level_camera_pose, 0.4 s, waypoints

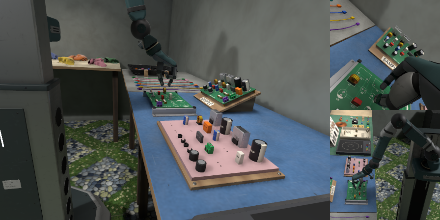R 16 157 813, 2 100 2, 98 -2 18, 6, tips 15 32 125, 15 61 126, 6 44 74. Base. Camera 1044, 3 33 94, 100 -8 0
R504539453502600502598498518006t500500500i500500500m500500500 B500500500

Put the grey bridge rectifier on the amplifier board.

R504539453502600502598498518007 B456500501
